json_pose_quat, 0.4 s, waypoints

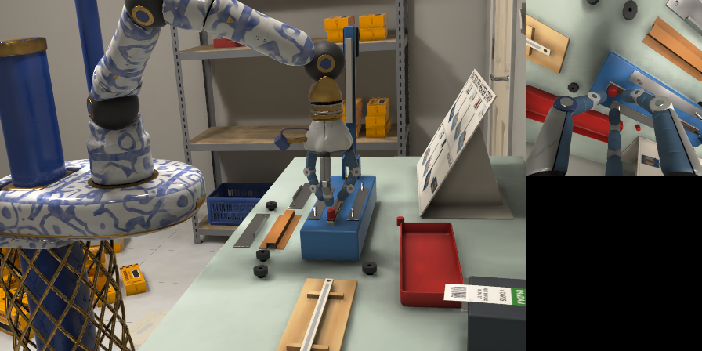R 557 -116 990, 0 0 -100, -1 100 0, 26, tips 0 -21 146, 18 10 147, -18 11 146. Base. Camera 763 -1236 1367, -28 92 -28, 96 27 -7
{"arm": {"position": [0.557, -0.116, 0.990], "rotation": [0.002, -0.006, 1.000, -0.001], "gripper": 0.026, "thumb": [0.000, -0.021, 0.146], "index": [0.018, 0.010, 0.147], "middle": [-0.018, 0.011, 0.146]}, "base": [0.000, 0.000, 0.000]}

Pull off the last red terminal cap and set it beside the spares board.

{"arm": {"position": [0.556, -0.119, 0.964], "rotation": [-0.001, -0.006, 1.000, -0.002], "thumb": [0.000, -0.020, 0.146], "index": [0.018, 0.011, 0.147]}}
